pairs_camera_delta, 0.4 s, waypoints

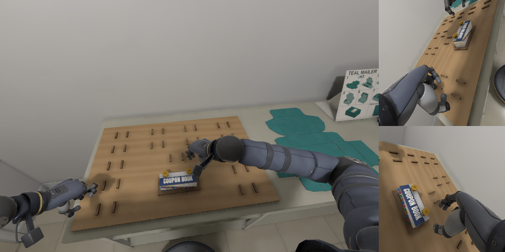R 30 142 606, 0 68 74, -64 -57 52, 45, tips 15 17 124, 23 77 125, 6 77 125, -10 40 66, -21 39 59. L -355 262 526, 0 68 73, -53 62 -57, 18, tips 17 -24 106, 17 -70 108, 6 -44 74, -10 -41 66, -21 -39 60. Base. Camera 1550, 0 -68 -73

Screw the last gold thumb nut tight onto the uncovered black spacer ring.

R: position x=+96 y=-36 z=+8 rotation rx=+0.0 ry=+6.3 rz=+6.2 grip=+35 thumb thumb_x=+0 thumb_y=-18 thumb_z=+0 index index_x=+0 index_y=+18 index_z=+0 middle middle_x=+0 middle_y=+17 middle_z=+0 ring ring_x=+0 ring_y=-1 ring_z=-2 little little_x=+0 little_y=+0 little_z=+0 | L: position x=+1 y=+0 z=+0 rotation rx=-0.1 ry=-0.7 rz=-0.6 grip=+1 thumb thumb_x=-1 thumb_y=+0 thumb_z=+0 index index_x=+0 index_y=-1 index_z=+1 middle middle_x=+0 middle_y=+0 middle_z=+0 ring ring_x=+0 ring_y=+0 ring_z=+0 little little_x=+0 little_y=+0 little_z=+0 | base forward=+0 left=+0 turn_left=+0.1
